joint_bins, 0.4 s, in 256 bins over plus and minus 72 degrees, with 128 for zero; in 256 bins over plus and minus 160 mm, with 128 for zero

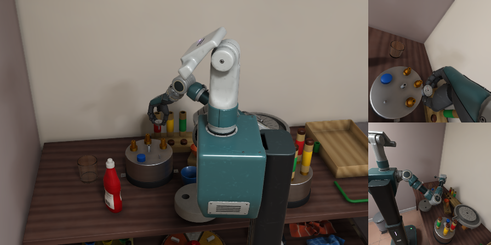R joints -41 42 68 107 59 -74 -1, 257 -620 1054, 1 -1 -100, 86 -50 1, 26, tips 15 26 124, 24 67 125, 6 66 125, -10 42 56, -22 41 51. Torso joints 827. Base. Camera 128 1001 2010, 1 -86 -51, -100 -2 1

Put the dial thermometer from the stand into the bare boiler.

130 129 114 131 126 135 127 29 128 128 128 128 128 128 128 128 128 128 128 128 128 128 128 128 128 128 128
